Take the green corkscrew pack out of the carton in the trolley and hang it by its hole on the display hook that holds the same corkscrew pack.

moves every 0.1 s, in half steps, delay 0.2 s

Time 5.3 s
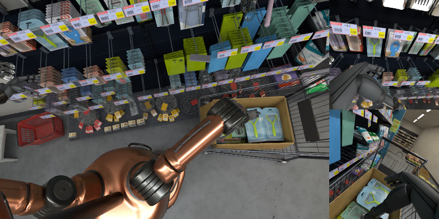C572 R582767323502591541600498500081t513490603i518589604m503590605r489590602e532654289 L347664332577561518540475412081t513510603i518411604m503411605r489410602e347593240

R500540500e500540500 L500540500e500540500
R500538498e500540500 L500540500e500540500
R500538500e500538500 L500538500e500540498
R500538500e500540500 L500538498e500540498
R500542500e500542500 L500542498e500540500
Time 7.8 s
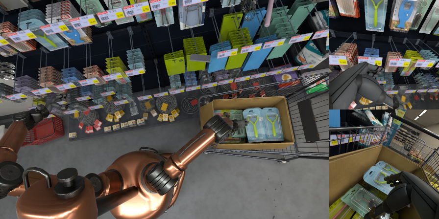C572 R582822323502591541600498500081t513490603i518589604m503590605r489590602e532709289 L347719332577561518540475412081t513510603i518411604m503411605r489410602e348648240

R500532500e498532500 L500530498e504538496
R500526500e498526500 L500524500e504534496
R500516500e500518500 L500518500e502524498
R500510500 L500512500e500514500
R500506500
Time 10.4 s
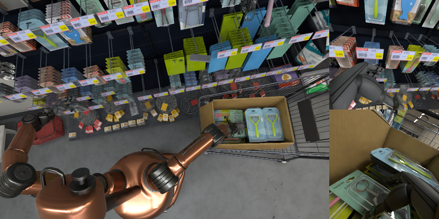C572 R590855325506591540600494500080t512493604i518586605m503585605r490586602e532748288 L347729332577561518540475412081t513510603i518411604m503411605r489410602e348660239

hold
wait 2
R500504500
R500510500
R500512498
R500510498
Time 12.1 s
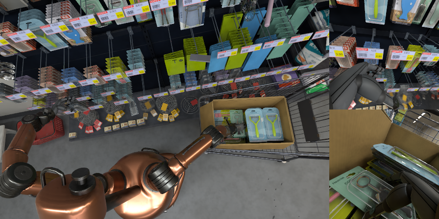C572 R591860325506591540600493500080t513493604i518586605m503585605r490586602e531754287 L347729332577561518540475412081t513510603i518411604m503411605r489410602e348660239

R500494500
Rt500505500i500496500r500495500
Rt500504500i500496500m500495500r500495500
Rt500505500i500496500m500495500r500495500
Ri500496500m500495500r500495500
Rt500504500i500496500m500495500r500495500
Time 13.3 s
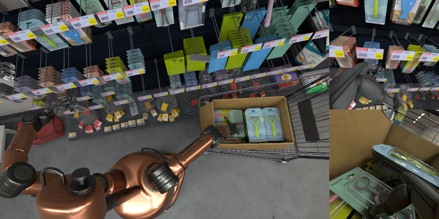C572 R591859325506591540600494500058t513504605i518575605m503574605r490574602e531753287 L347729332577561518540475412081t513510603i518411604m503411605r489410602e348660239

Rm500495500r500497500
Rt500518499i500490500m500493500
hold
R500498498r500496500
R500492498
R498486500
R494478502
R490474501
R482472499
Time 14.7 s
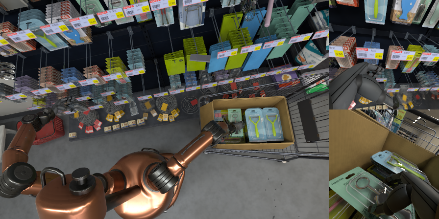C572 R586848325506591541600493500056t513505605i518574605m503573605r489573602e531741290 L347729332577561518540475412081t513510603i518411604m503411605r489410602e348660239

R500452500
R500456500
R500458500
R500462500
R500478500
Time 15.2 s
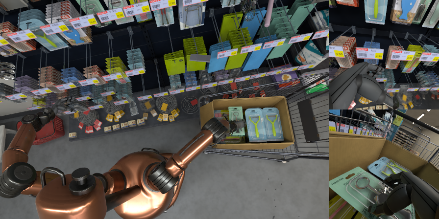C572 R585835325506591541600494500056t513505605i518574605m503573605r489573602e531727291 L347729332577561518540475412081t513510603i518411604m503411605r489410602e348660239

hold
hold
R500498498
R500492498e498494502 L500492500e500494500
R500482500e498484502 L500482500e500482500
R500470500e500472500 L500472498e500470500
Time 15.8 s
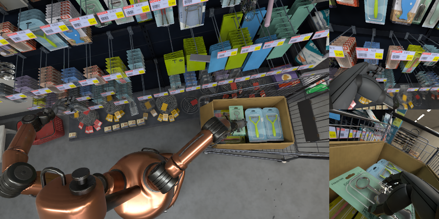C572 R585831325506591541600494500056t513505605i518574605m503573605r489573602e531722291 L347729332577561518540475412081t513510603i518411604m503411605r489410602e348660239

R500460500e500462500 L500462498e500462500
R500452500e500454500 L500452500e502458498
R500446500e500448498 L498446500e502456496
R500452500e500452500 L498452498e502458498
R500456500e500458500 L500458498e500458500
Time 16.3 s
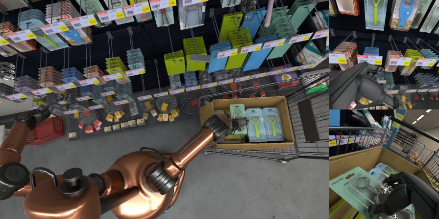C572 R585821325506591541600494500056t513505605i518574605m503573605r489573602e531713291 L347719332577561518540475412081t513510603i518411604m503411605r489410602e348652239

R500458500e500460500 L500460500e500460500
R500460500e500462500 L498462500e500460500
R500460498e500462500 L500460500e500460500
R500458500t499518499r501497500e500460500 L500458500e500460500
R500456500e500458500 L500458498e500460498
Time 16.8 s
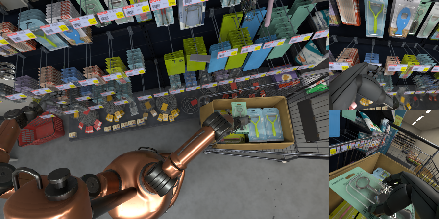C572 R585810325506591541600494500056t513505605i518574605m503573605r489573602e531701291 L347707332577561518540475412081t513510603i518411604m503411605r489410602e348641239

R500460500e500460500 L500462498e500460500
R500458498e500460500 L500460500e500460500
R500460500e500460500 L500460500e500460500
R500460500e500462500 L498460500e500460500
R498460498e500460500 L500460500e500460500
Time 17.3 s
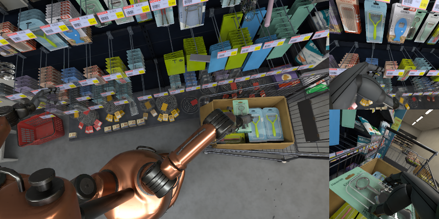C572 R585798325506591541600494500057t512505605i518574605m503573605r490573602e531690291 L347696332577561518540475412081t513510603i518411604m503411605r489410602e348630239

R500460500e500460500 L500460500e500460500
R500462500e500464500 L500464498e500460502
R500470500e500472502 L500472498e498462504
R500482500e500484502 L500484500e496474504
Re502496500 L500494500
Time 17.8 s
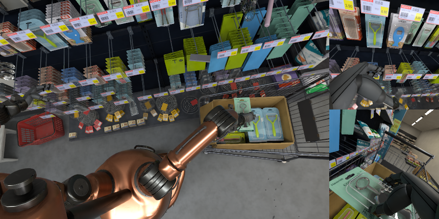C572 R585788325506591541600494500057t512505605i518574605m503573605r490573602e531680291 L347685332577561518540475412081t513510603i518411604m503411605r489410602e348619239

hold
hold
R500496498
hold
R492492503502502498500t501519499r500497500
R473476514508506497500
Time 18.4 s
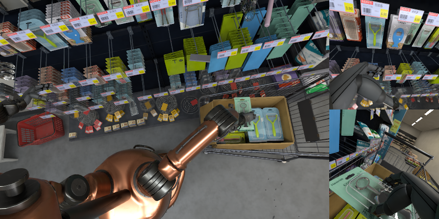C572 R585787325506591541600494500057t512505605i518574605m503573605r490573602e531678291 L347684332577561518540475412081t513510603i518411604m503411605r489410602e348616239

R454462525516508497500
R440452530520510497500
R432446533522510496500
R428440535524512496500
R424438535524512496500
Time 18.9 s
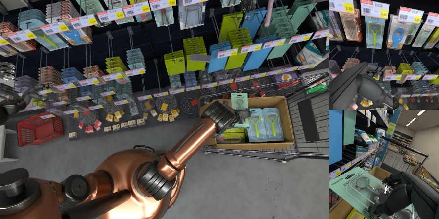C572 R576780330511587549599491494056t513505605i518574605m503573605r490573602e527671293 L347684332577561518540475412081t513510603i518411604m503411605r489410602e348615239

R422438535524510496500
R420436534524510494500
R420436532524510494500
R420436530524508496500
R420436528526506496500
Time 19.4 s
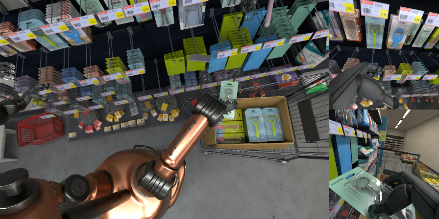C572 R556763340520573565598490481056t513505605i518574605m503573605r490573602e518660298 L347684332577561518540475412081t513510603i518411604m503411605r489410602e348615239

R420436526526504496500
R420436526524504496500
R420436526524502496500
R420438526524502496500
R417438524524500496500
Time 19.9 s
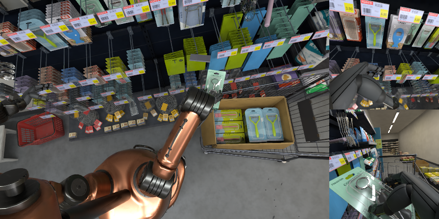C572 R534745348527555579596491473056t513505605i518574605m503573605r490573602e508652301 L347684332577561518540475412081t513510603i518411604m503411605r489410602e348615239

R415440524522498496500
R415440522522498496500
R415442522520496497500
R415444522520496497500
R411444522520494497500
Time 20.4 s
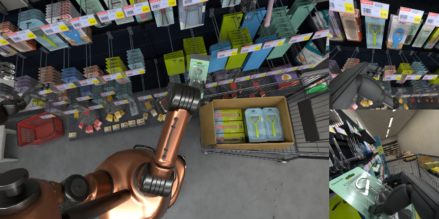C572 R511727356528536589596494472056t513505605i518574605m503573605r490573602e497646303 L347684332577561518540475412081t513510603i518411604m503411605r489410602e348615239

R411446520520494497500
R411446518520494499500
R411448518518494499500
R409448518518492499500e432486499
R409452516518492499500e417482494
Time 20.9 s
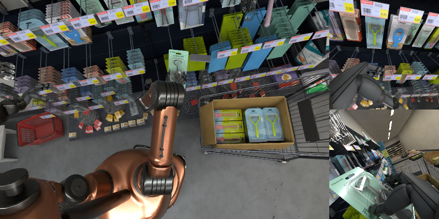C572 R487712362525519595597496476056t513505605i518574605m503573605r490573602e484643305 L347684332577561518540475412081t513510603i518411604m503411605r489410602e348615239

R405452515518492499500e413484490
R405454515518492499500e409484484
R405458515518492501500e417492484
R405462513518492501500e423498483
R403466513518490501500e421504481
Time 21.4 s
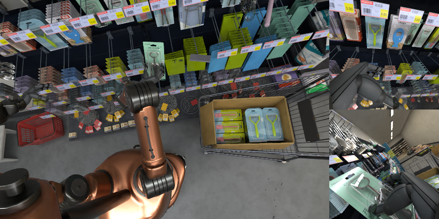C572 R462698367518502598598498482056t513505605i518574605m503573605r490573602e463639303 L347684332577561518540475412081t513510603i518411604m503411605r489410602e348616239

R399472513518488501500e419510482
R399480513516488499500e427524489
R399488515516488499500
R405498515516486497500
R411504514514486495500
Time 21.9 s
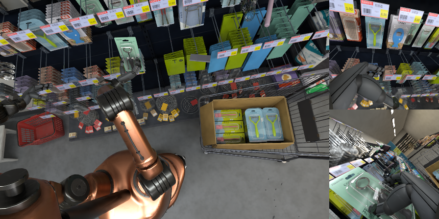C572 R434690371508486599600501492056t513505605i518574605m503573605r490573602e442641299 L347684332577561518540475412081t513510603i518411604m503411605r489410602e348616239

R417508512512486495500
R425510515510488497500
R435510523508490497500
R448506532504492498500
R463502539502494498500
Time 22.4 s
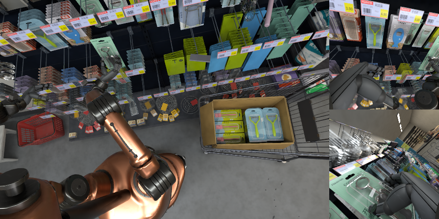C572 R409690376496474596600498503056t513505605i518574605m503573605r490573602e427654299 L347684332577561518540475412081t513510603i518411604m503411605r489410602e348616239

R473500538
R480500535502498500500
R486498529
R490498523
R493496517
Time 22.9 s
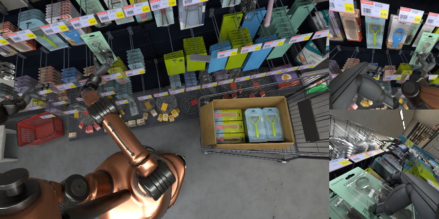C572 R399691386492471595600497508056t513505605i518574605m503573605r490573602e422665300 L347684332577561518540475412081t513510603i518411604m503411605r489410602e348616239

hold
hold
hold
hold
hold
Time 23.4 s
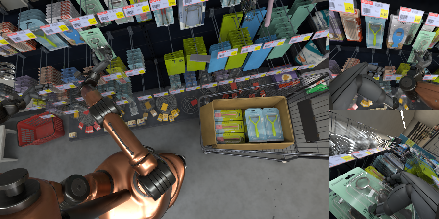C572 R397691389491471595600497508056t513505605i518574605m503573605r490573602e421669301 L347684332577561518540475412081t513510603i518411604m503411605r489410602e348616239

R503488510
R505476518
R505468514
R502466506498500502500t502518499i499491500r499497500
R500468502
R500470500
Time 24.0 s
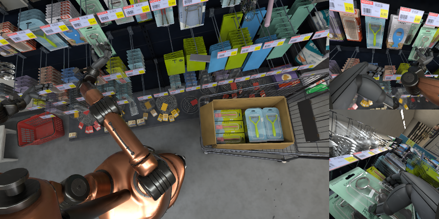C572 R398686392492471595600497508056t513505605i518574605m503573605r490573602e422667301 L347684332577561518540475412081t513510603i518411604m503411605r489410602e348616239

R500476500
R500478500
R500482500
R500486500t500518498m501495499r501497500
R500492504
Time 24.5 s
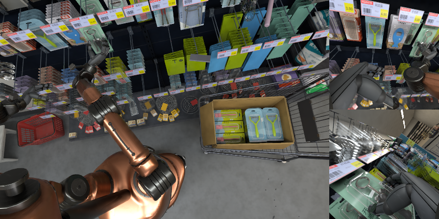C572 R398679393492471595600498508056t514505605i517574605m503573605r489573602e424663301 L347684332577561518540475412081t513510603i518411604m503411605r489410602e348616239

R499496510
R499500514
R499502516502498500500t499518499
R499506518504496500500
R499510520506494500500
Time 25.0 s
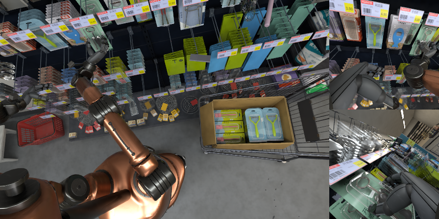C572 R398678395492471595600498508056t514505604i517574605m504573605r489573602e424664301 L347684332577561518540475412081t513510603i518411604m503411605r489410602e348616239

R498512524506492502500
R500510524506492502500
R498508524508490501500
R498506524510490503500
R500504524512488503500
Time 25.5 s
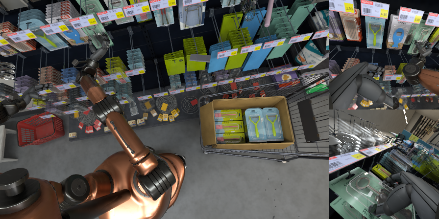C572 R397681401486466593599498514057t513505604i517574605m504573605r489573602e423671303 L347684332577561518540475412081t513510603i518411604m503411605r489410602e348616239

R500504522510488503500
R499504518508490501500
R499502514506494502500
R499504510504494502500
R499504508504496502500
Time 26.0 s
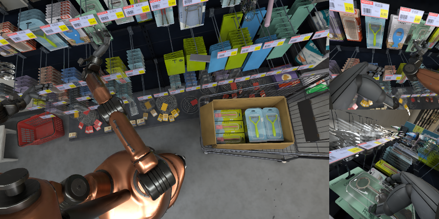C572 R396682407478457588597498524056t513505604i517574605m504573605r489573602e424680305 L347684332577561518540475412081t513510603i518411604m503411605r489410602e348616239

hold
hold
hold
Rt499509500i500495500m500497500r500499500
Rt499500500i500499500m500499500r500501500
Rt500498500i500502500m500502500r500502500
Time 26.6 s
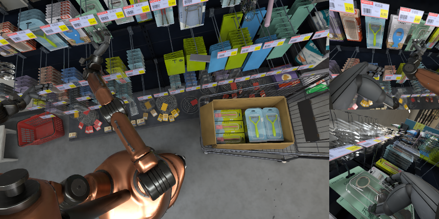C572 R396682409477455586597499526056t514505605i517574605m504573605r489573602e424685305 L347684332577561518540475412081t513510603i518411604m503411605r489410602e348616239

Rt500496500i500504500m500504500r500504500
Rt499491500i500510500m500511500r500511500
Rt499486498i500513499m500515500r500515500
Rt499489498m500512500
Rt500495499
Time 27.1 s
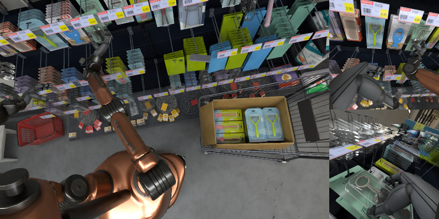C572 R396683409477455586597499526072t513497605i517581606m504581605r489580603e424685305 L347684332577561518540475412081t513510603i518411604m503411605r489410602e348616239

hold
hold
hold
hold
hold
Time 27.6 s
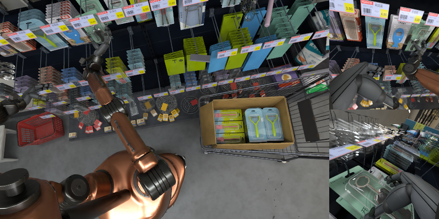C572 R396683409477455586597499526081t513489603i517589604m504590605r489590602e424685305 L347684332577561518540475412081t513510603i518411604m503411605r489410602e348616239

hold
R503500492
R509500479
R513500463
R520500444
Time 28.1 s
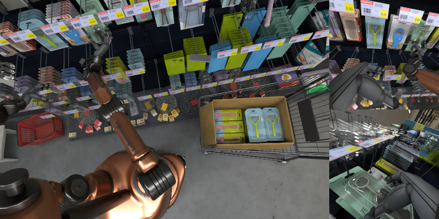C572 R397683408477455586597499526081t513489603i517589604m504590605r489590602e424684305 L347684332577561518540475412081t513510603i518411604m503411605r489410602e348616239

R525500430
R529502422
R527502424e509434479
R525502432e503450480
R520502444
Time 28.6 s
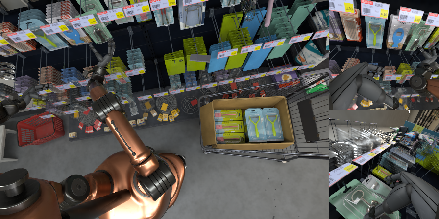C572 R403683390476455586597499526081t513489603i517589604m504590605r489590602e427662303 L347684332577561518540475412081t513510603i518411604m503411605r489410602e348616239

R515502455
R512500471
R505500488
hold
hold
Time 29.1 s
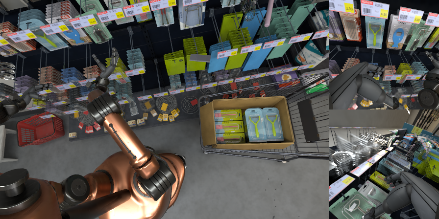C572 R407684378477455586597499526081t513489603i517589604m504590605r489590602e429652299 L347684332577561518540475412081t513510603i518411604m503411605r489410602e348616239

hold
hold
hold
hold
hold
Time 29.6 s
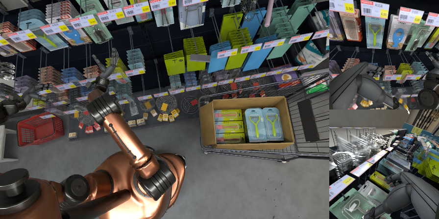C572 R407684378477455586597499526081t513489603i517589604m504590605r489590602e429652299 L347684332577561518540475412081t513510603i518411604m503411605r489410602e348616239

hold
hold
hold
hold
hold
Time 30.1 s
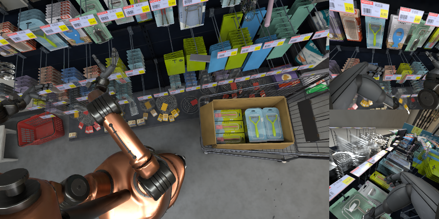C572 R407684378477455586597499526081t513489603i517589604m504590605r489590602e429652299 L347684332577561518540475412081t513510603i518411604m503411605r489410602e348616239

done
